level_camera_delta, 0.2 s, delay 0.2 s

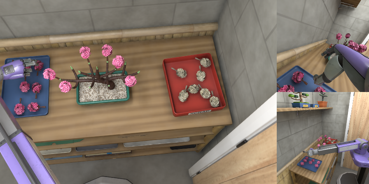R -505 1151 619, 25 87 43, 91 -36 22, 70, tips 15 5 122, 24 90 122, 6 90 123, -9 32 79, -18 32 70. Base. Camera 2053, 0 92 39, 100 0 0

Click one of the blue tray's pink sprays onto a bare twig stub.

R437566437525506493501t500500500i500500500m500500500r500500499l500500500 B500500500
